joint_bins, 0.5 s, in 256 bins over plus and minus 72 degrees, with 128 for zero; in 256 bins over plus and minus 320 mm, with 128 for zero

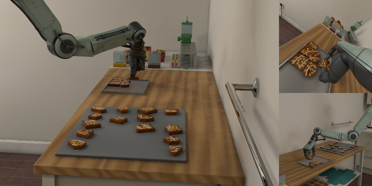R joints -23 28 74 29 -79 -52, 612 345 43, -1 -1 -100, 25 97 -1, 22, tips 23 28 129, 23 84 131, 8 54 76, -14 52 67. Torso joints 685. Base. Camera 331 -1644 513, 15 95 -26, 99 -15 1

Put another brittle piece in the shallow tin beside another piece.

126 130 123 128 130 127 15 128 128 128 128 128 128 128 128 128 128 128 128 128 128 128 128
